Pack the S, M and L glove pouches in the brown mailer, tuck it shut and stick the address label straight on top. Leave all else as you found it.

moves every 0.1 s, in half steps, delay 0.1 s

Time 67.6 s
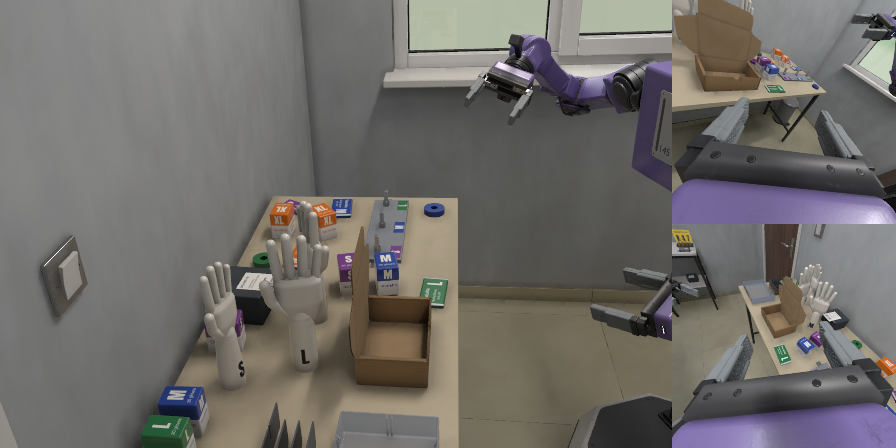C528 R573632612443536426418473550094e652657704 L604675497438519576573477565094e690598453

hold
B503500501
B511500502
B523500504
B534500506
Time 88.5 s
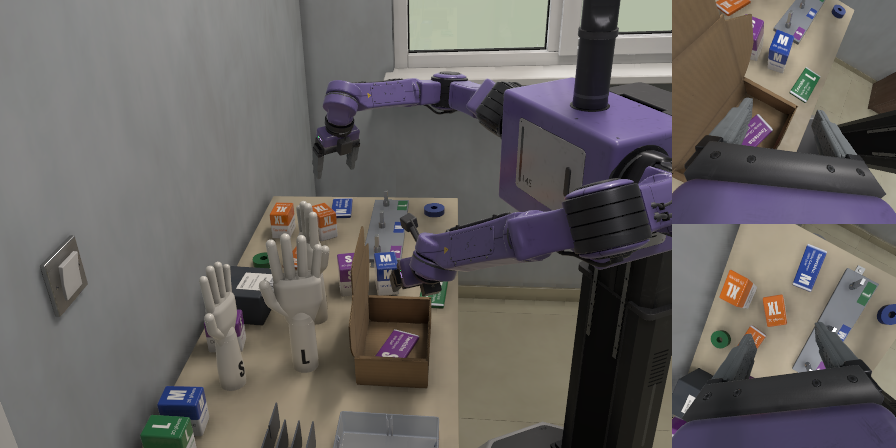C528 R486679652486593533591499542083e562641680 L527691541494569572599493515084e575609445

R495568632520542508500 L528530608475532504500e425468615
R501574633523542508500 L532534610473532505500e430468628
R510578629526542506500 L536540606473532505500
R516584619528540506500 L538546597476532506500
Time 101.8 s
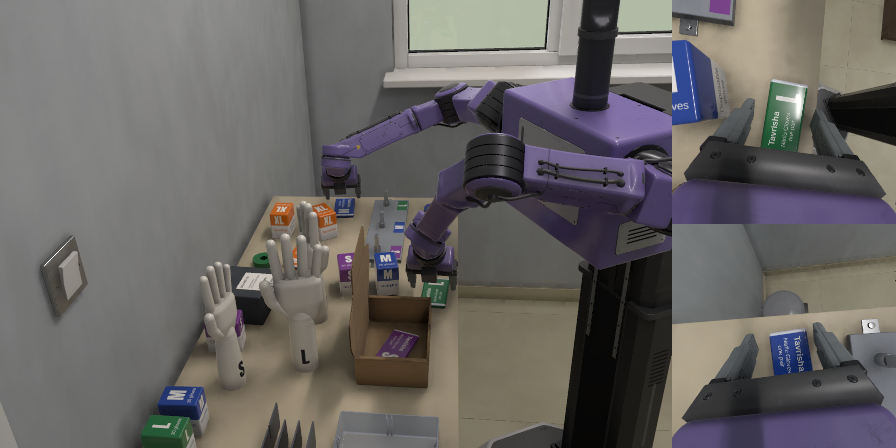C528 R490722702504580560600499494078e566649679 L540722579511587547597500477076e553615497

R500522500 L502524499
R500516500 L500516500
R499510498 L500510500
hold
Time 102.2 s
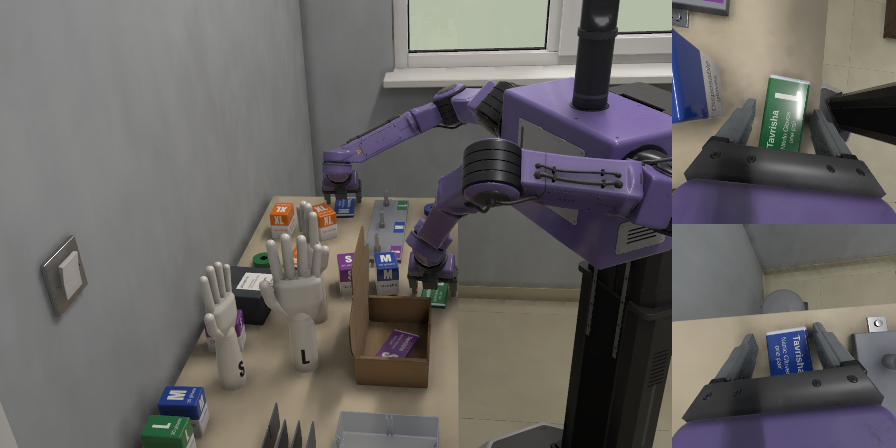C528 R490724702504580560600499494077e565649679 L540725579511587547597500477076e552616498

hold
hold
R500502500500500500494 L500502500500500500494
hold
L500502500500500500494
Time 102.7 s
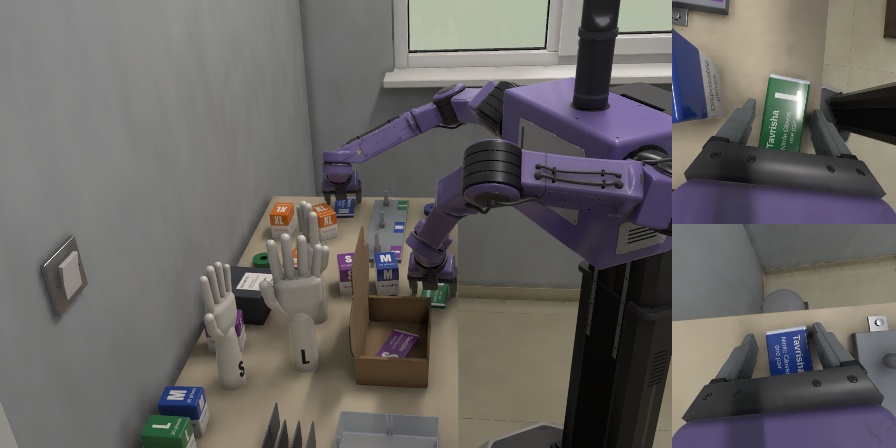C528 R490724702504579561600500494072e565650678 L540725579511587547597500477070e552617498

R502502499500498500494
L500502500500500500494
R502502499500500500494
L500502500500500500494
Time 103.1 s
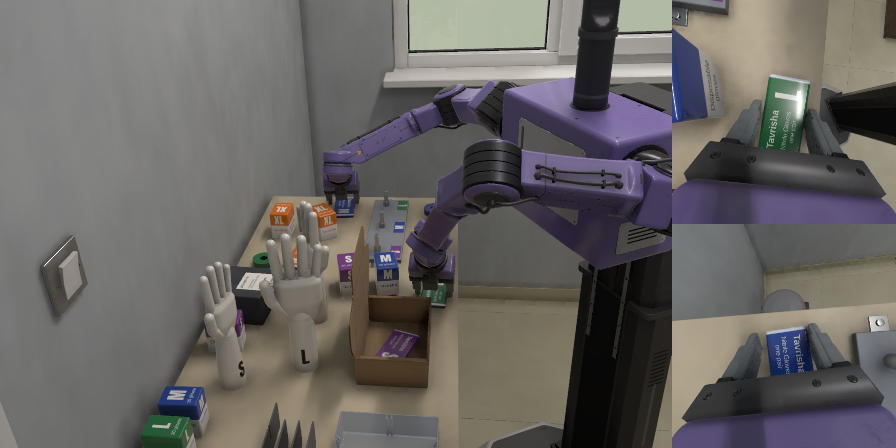C528 R490725702503579561600500495060e566650679 L540725579511587547597500477061e552617498

R500502500499500498494
L500502500500500500494
R501502502499500498494
hold
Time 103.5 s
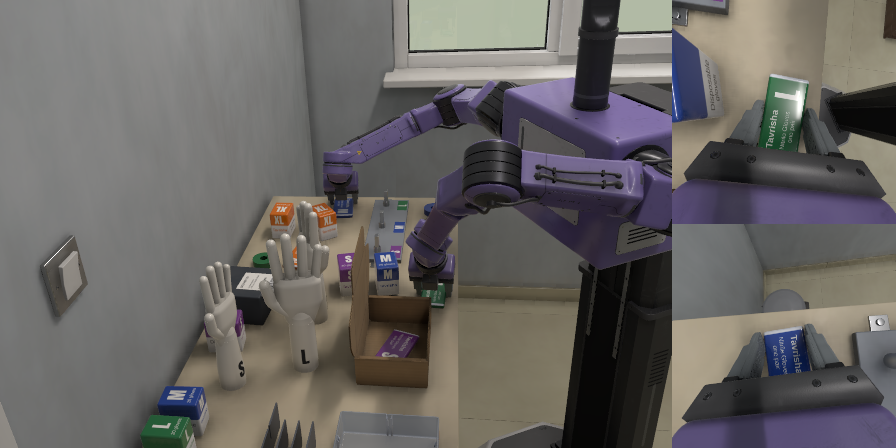C528 R490725702504579561600500494055e565650679 L540725579511587548597500477054e552617498

R503502501500500500494 L500502500500500500494
hold
hold
R500502500499500498494 L500502500500500500494
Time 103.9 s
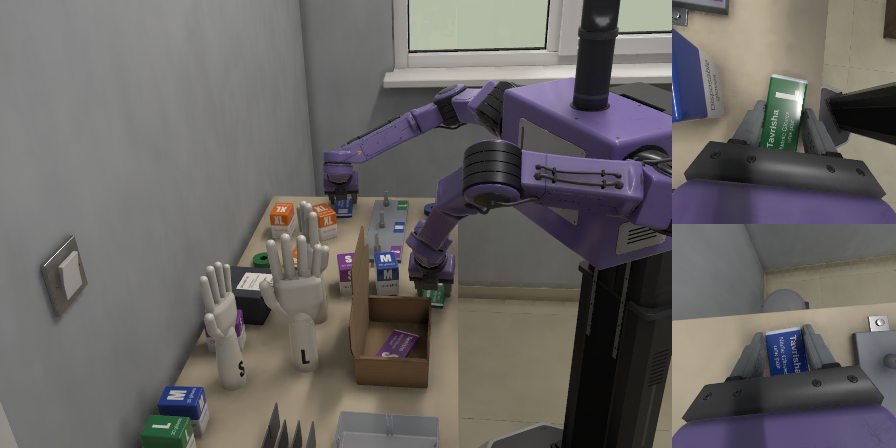C528 R490725702503579561600500494052e566650679 L540725579511587548597500477051e552617498

R500502500499500498494 L500502500500500500494
R500502500499500498504
L500502500500500500504
R500502500500500500504
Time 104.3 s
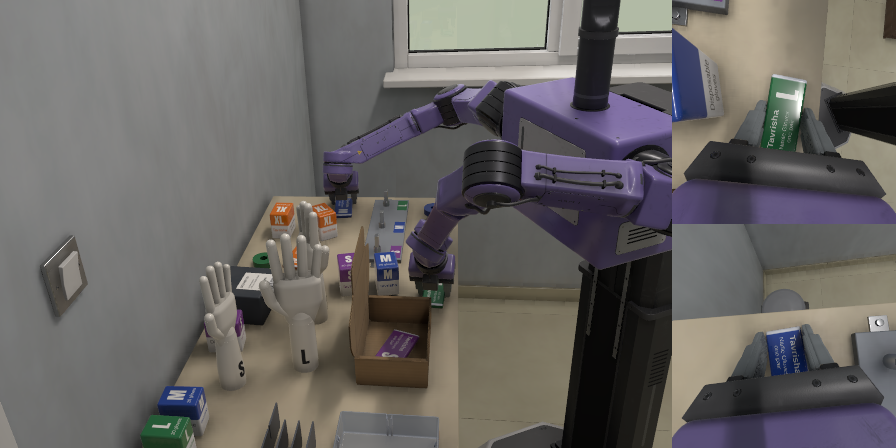C528 R490725702503579561600500494049e566650679 L540725579511587548597500477049e552617498

hold
L498502501500500500506
R501502502499500498506
hold
hold
R500502500
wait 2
R494470492497494499500 L494470497500496500500
R487438484497486499500 L487438489500494500500e510454476
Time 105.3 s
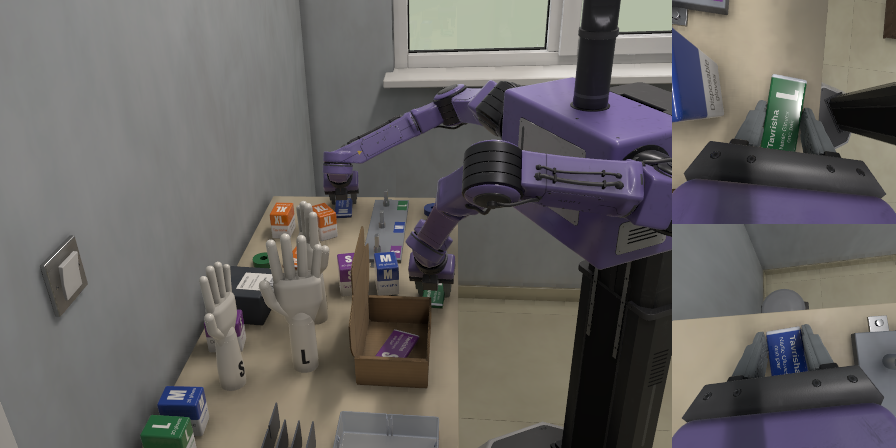C528 R490723702503580560600499496049e566650679 L540723579511587548598500478049e552616498

R480402475496478500500 L473406476500490500500e518432461
R479386466497474499500 L466392462498486501500e524426447
R475380452497468499500 L454396443497478499500e529426439
R469382442496462500500 L445410427497472499500
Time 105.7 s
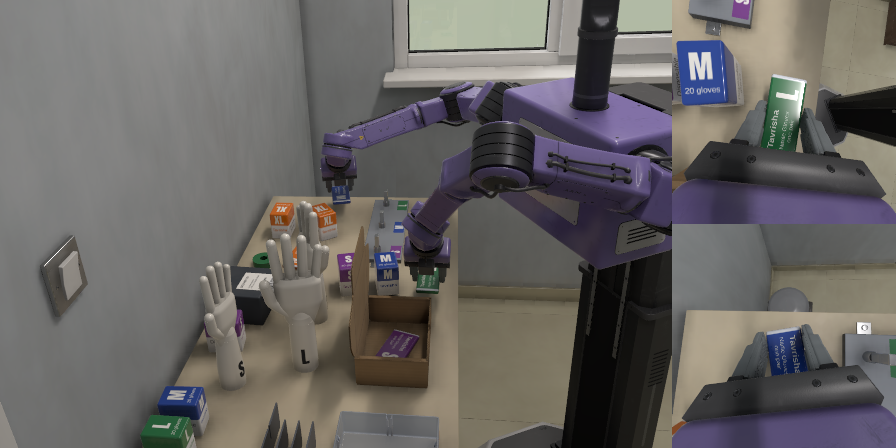C528 R487708697496581558600499509049e570648680 L535709574507588548599500485049e556605490

R464390433495458498500 L439436408499468498500
R465398426495456498500 L438462392500466500500
R467406418495454498500 L441480382500468500500
R471412411495454498500 L443492376500470500500
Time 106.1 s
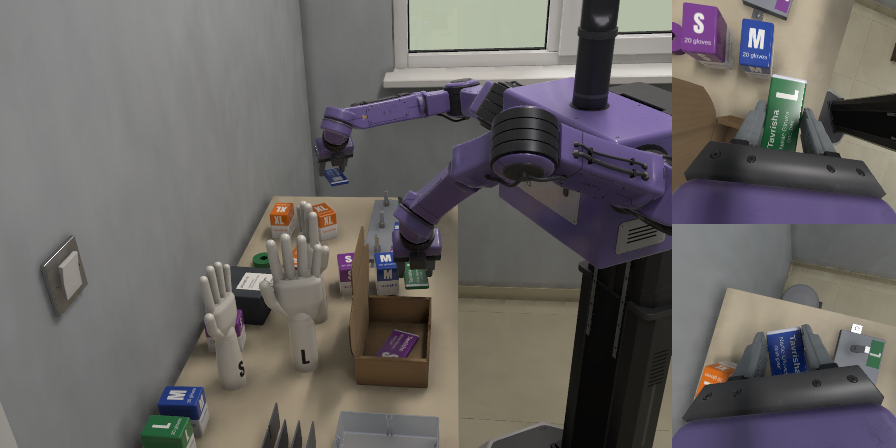C528 R481689684481583552594499535049e571645681 L524700556498588548600500505049e561597478

R473418408494454497500 L445496375500474500500
R476426408494456497500 L447500379500478500500e527512420
R479436418495460498500 L452504394500482500500
R485450433496468497500 L462510412500486500500
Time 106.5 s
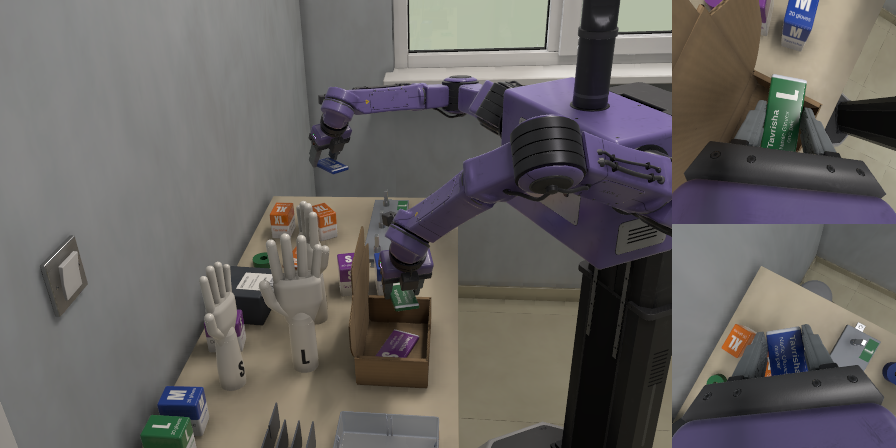C528 R477678671472585545584499555049e569643681 L517700539492588548599500516049e565598466

R490468456497480499500 L475508445
R495484478 L488506473
L495502491500498500500
hold
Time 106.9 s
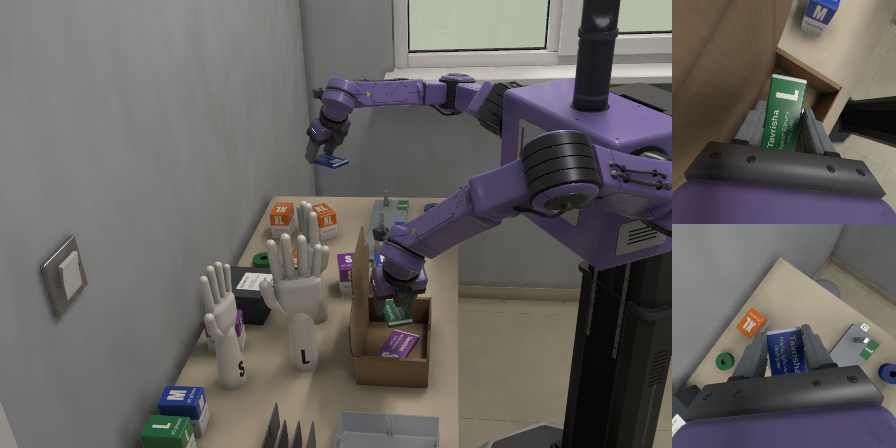C528 R476674665468585541579499562049e567642681 L513701532491588547598500520049e566600462

hold
hold
R502484470499486498500 L503530501
R501466438499474498500 L504560503
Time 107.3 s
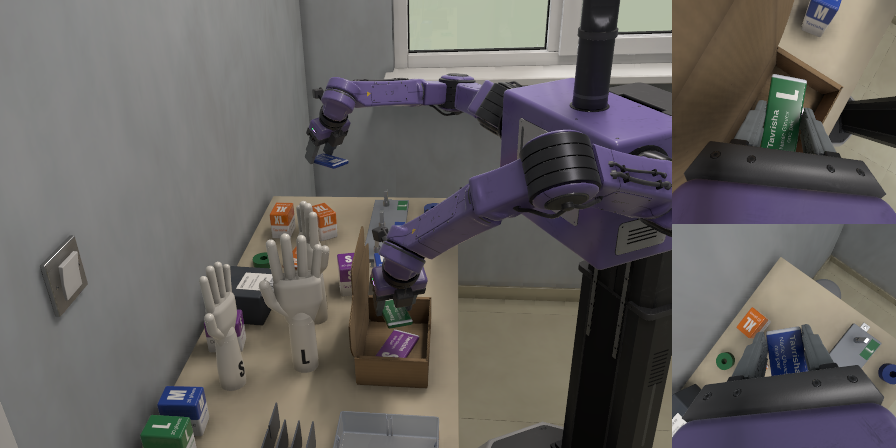C528 R476673663467586540577500564049e567642681 L514703532491587548598500520049e566600462

R499450405498460496500 L506582503
R499442387496454497500 L505586502
R502438376496452497500 L504582500
R508438371496450497500 L503572501500500500519e480552504
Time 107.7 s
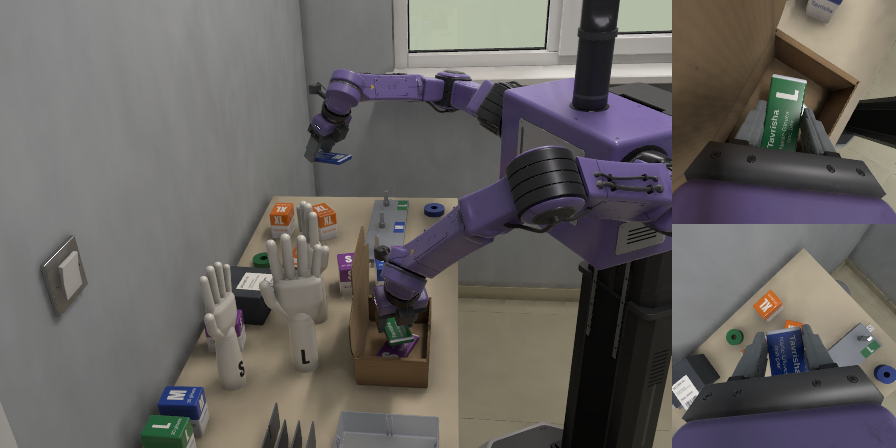C528 R476664646460587530559499581049e562639680 L514717532491587548598499520049e562608464

R515440367498448496500 L500548500
R520444372498450496500 L500526500
R517460405499464498500 Le496494514
Le494482526
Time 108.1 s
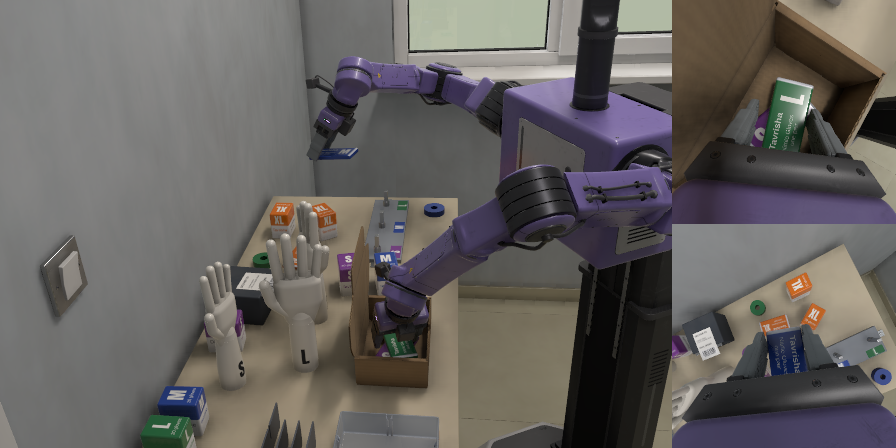C528 R478656627455587519537499593049e556633678 L514721532491587548598499520068e560613464

R505492479 Le494472535
Le493472538
Le494472540
Le494474540
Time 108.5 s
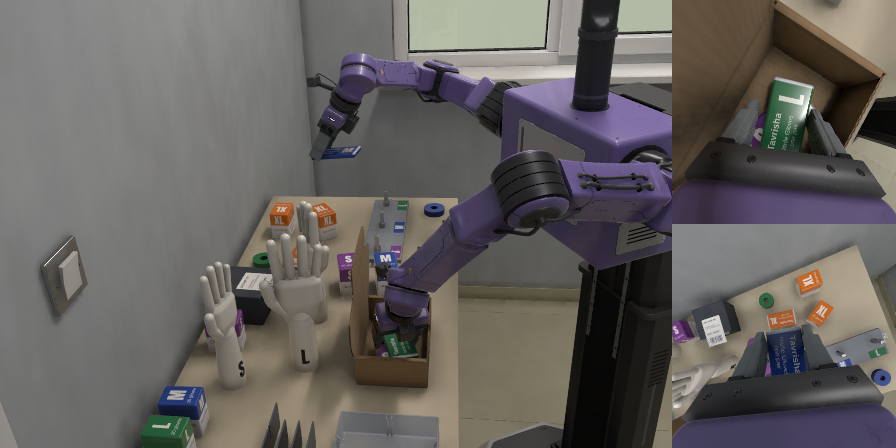C528 R479655626455587518535499594049e555632678 L514721533491587548598499520068e559609470

Le494478540
R501498497 L501498497501500502500e497476538
R508488464499488498500 L499482494508494502500
R518472423499472498500 L499458485516484505500
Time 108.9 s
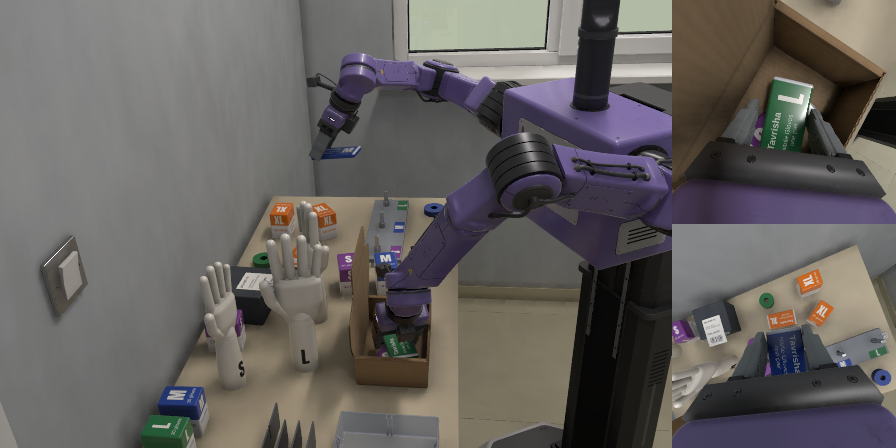C528 R479655624455588516533500595049e554632678 L514720532490586549598500521068e558605475

R528458383500458500500 L497442472524476507500
R537452362500452500500 L499434460531470511500
R544452357499450503500 L498436449533466512500
R545454356499450503500 L496438446533462514500
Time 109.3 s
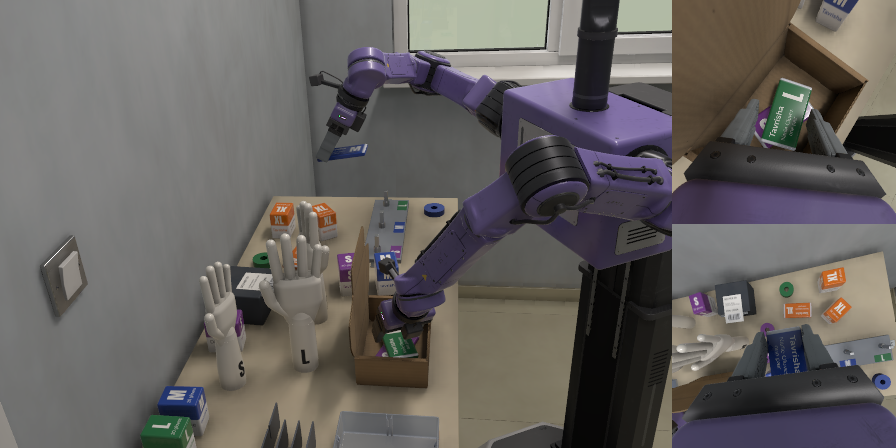C528 R485647602451587504508499600049e547623674 L514710526476577559593500537068e566604459

R549460358496450502500 L496444441530460514500
R551464357496450502500 L494446438528458514500
R553468356497450504500 L495450430524456515500
R553472356497448504500 L494452426522454516500
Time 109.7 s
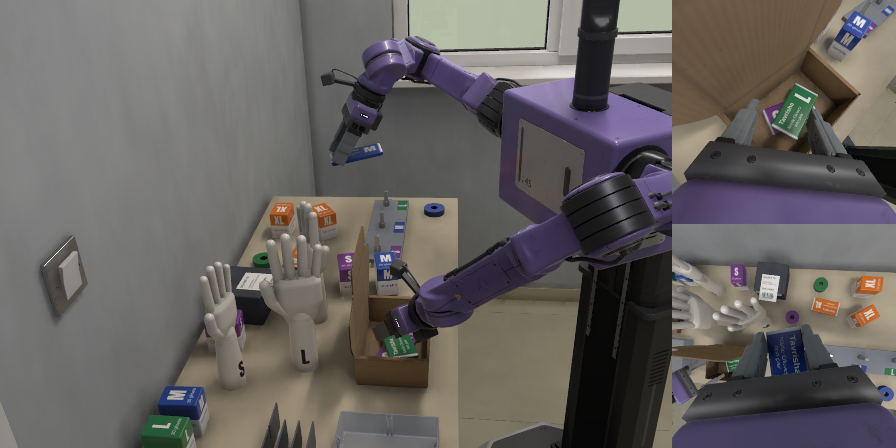C528 R492641580451586491480499598049e539612666 L513701516456565562581500558068e581610439

R553478358497448504500e449452434 L493452422519454515500
R554484363496448505500e450462432 L492454418516454514500
R551492366496448505500 L492454416514452513500
R548500370496448505500 L490456413511452512500
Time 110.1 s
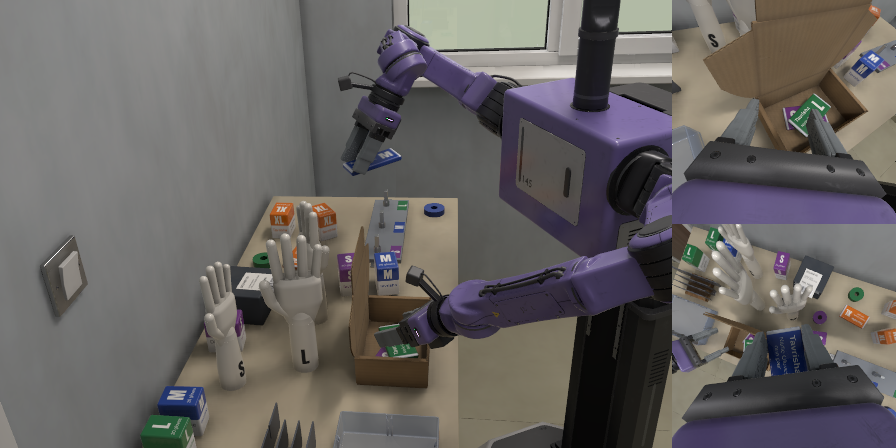C528 R501639558453585476454499589049e531605655 L512694502436555553564500577068e599618427

R546512374496448505500 L490456410509450513500
R542522380494448506500 L490454405507450512500
R537540387493448504500 L488454402506450511500
R532558394493448504500 L487452398503448510500
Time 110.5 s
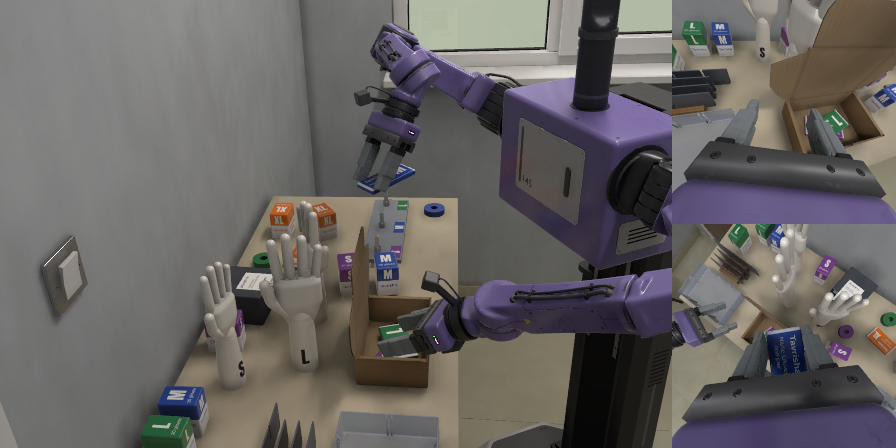C528 R507642541459584464433499575049e524602644 L510687489422549538543500590068e614624423

R527580402493448504500 L486452394501448506500
R523600411493450504500 L485448390502448504500
R517620430495458503500 L483444382501448502500
R511634449496466500500 L481440376500448500500
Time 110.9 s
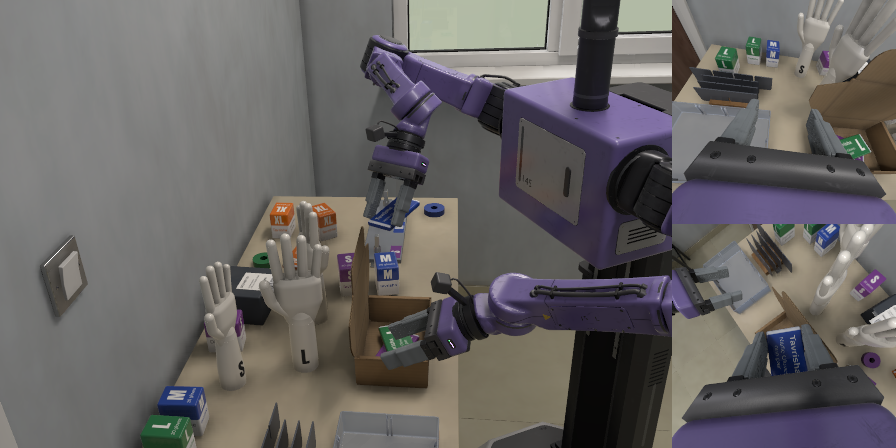C528 R511659525470582451415500552049e518608636 L507678469412547511512500599068e622625422

R506642465496472500500 L480432373500450496500
R504646473496476500500 L476426370501452493500
R503650476496478502500 L474418371501458488500
R504650478496480502500e481582474 L474414375500466487500
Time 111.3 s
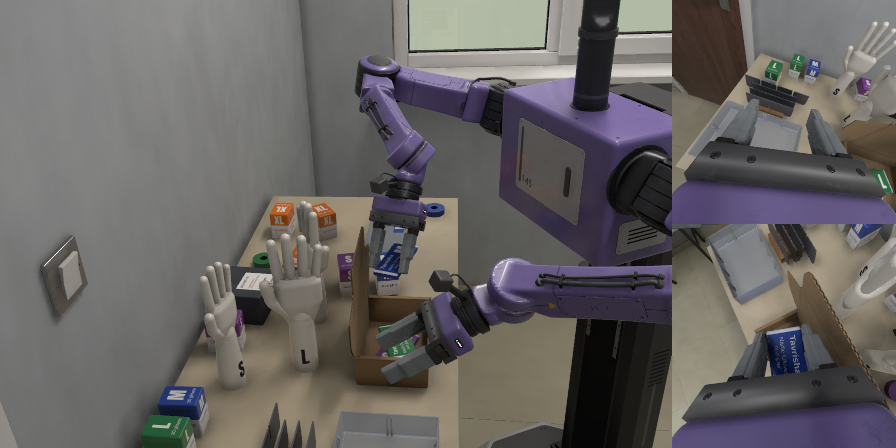C528 R511682520477581446408501540049e513619631 L504667448414550489487500599068e626622422

R503636480498482501500e485576476 L480406382501474486500e500476504
R503616485498484501500 L487402387502480487500e506468506
R502580490 L508396392503482489500
L527394397501482493500
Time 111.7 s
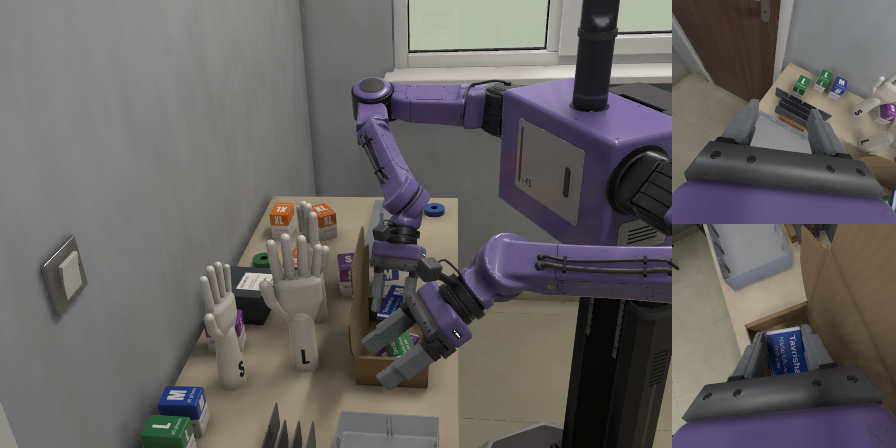C528 R512699517481580443406501533049e511629628 L502653432420556480476500597068e627617423

R502518499 L542406409500482496500
R500504500500498500500 L545420426499484498500
L534448450500488500500
L519470472
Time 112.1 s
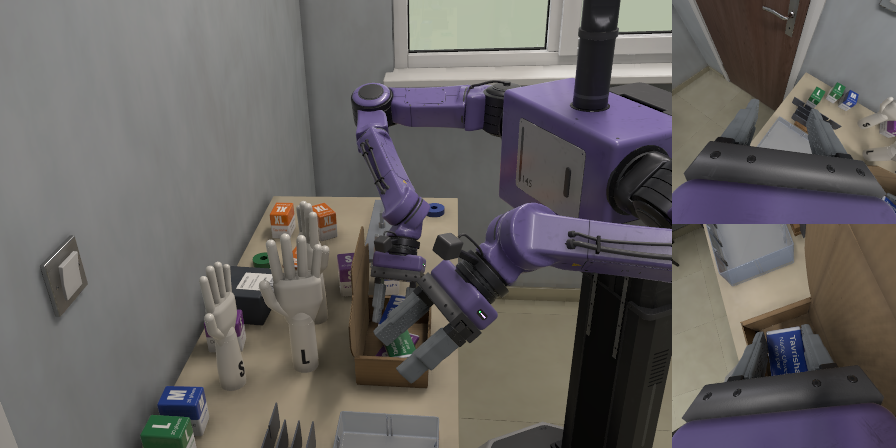C528 R512701517481580443405500532049e511631627 L508639419423557473468500595068e633618423

L506490490500496500500
L501496497
hold
hold
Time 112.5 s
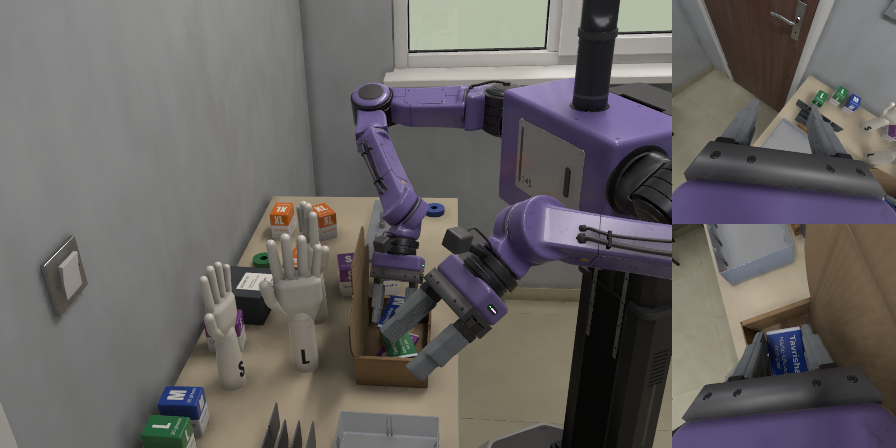C528 R512701517482580443405501531049e511631627 L509638418423558472466500594068e634619423

R502526499
R503552501
R503572501
R501576502
R501570502
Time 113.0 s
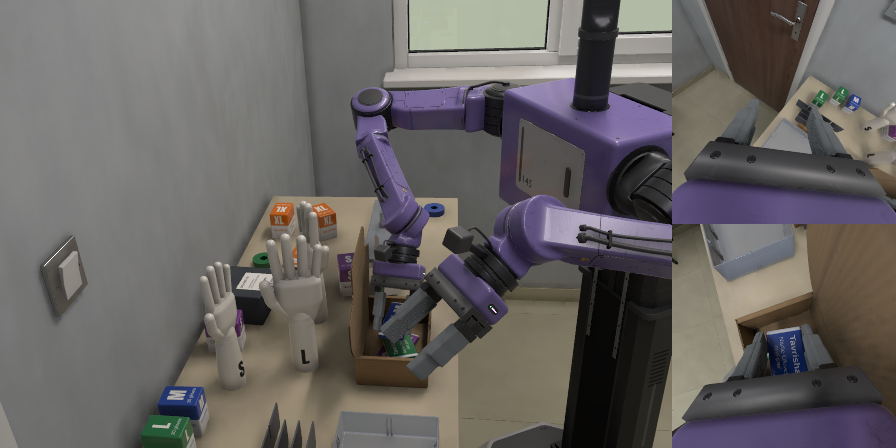C528 R512709517482580443405501531049e511636626 L509638418423557472466500594068e634619423

R501562502500500500519
R501542502
hold
hold
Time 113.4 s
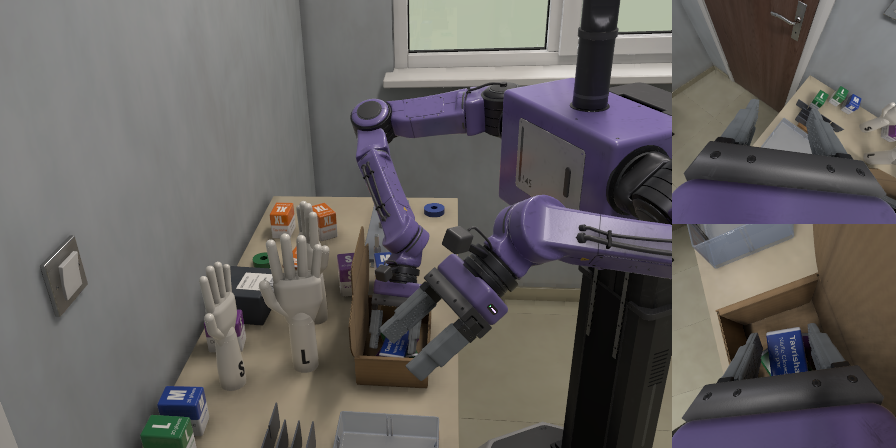C528 R512718517482580443405501532068e511640625 L509638418423557472466500594068e634619423

R502496499
R503464496498502501500
R506426494498506501500
R509390491498510501500
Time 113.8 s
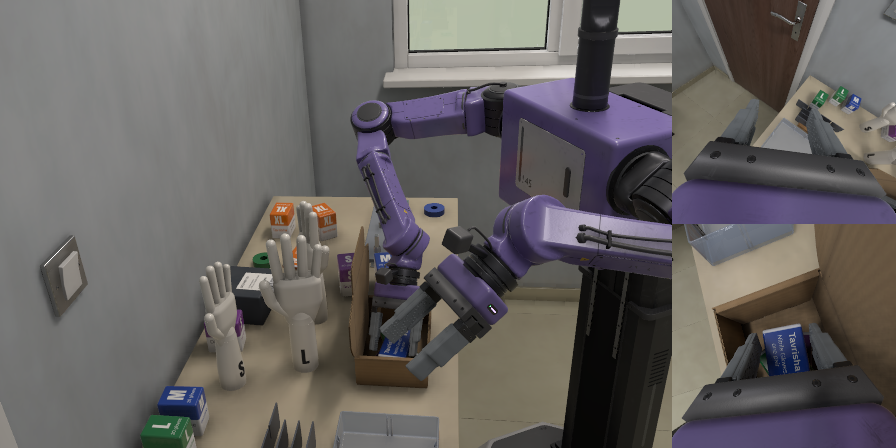C528 R512716517481580443405501532068e511638625 L509638418423557472466500594068e634619423

R513370491498512501500
R517360489496516502500
R517358489495522503500
R512356493493528504500e503436501
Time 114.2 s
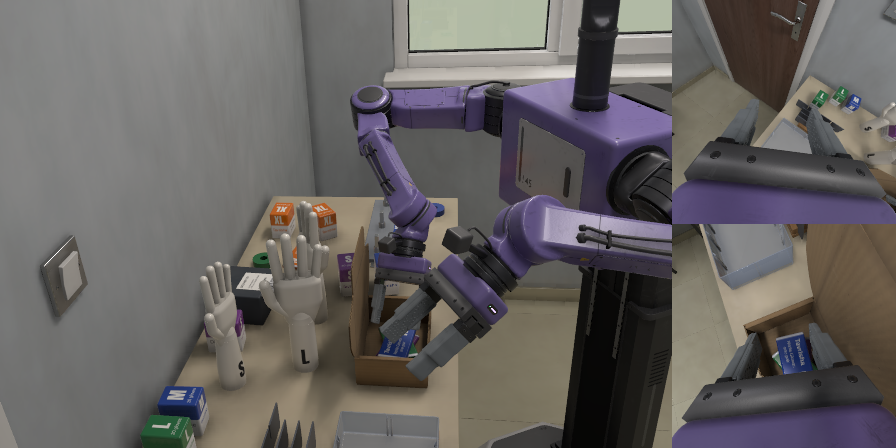C528 R514692515475579443409500540068e511627626 L509638418423557472466500594068e634619423

R505354502493534504500
R490356515489538506500
R476360527489542508500
R458366536486544512500
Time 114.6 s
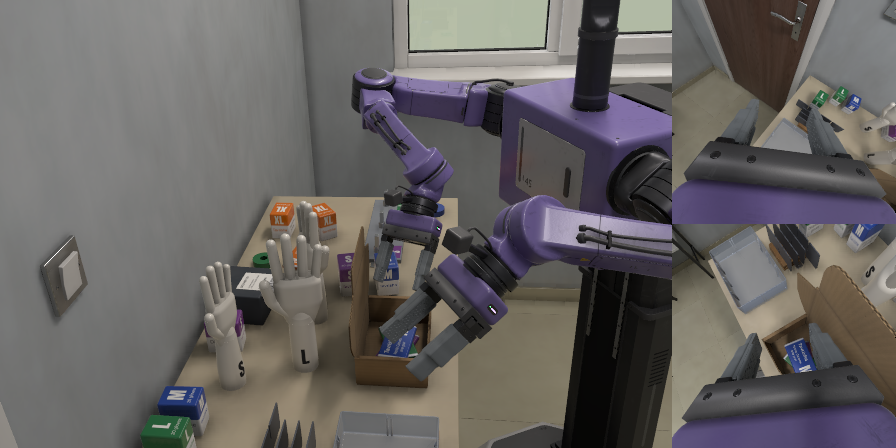C528 R514669516462575445418500558068e512617627 L509638417423557472466500594068e634619423

R447374544485544515500
R440398548485538515500
R441426547487532514500
R457458534
